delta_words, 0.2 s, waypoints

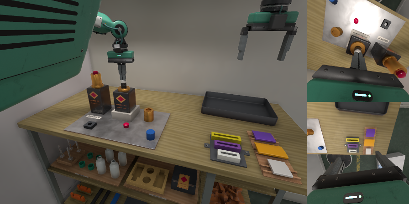R 338 80 506, 0 100 0, 99 0 -12, 110. L -147 208 725, 0 100 0, -99 0 11, 3. Base. Camera 1223, 0 42 91, 100 1 0

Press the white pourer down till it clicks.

R right 2 down 2 away 3 tipaway 0 L down 23 near 1 tipaway 0 open 4 B500499500
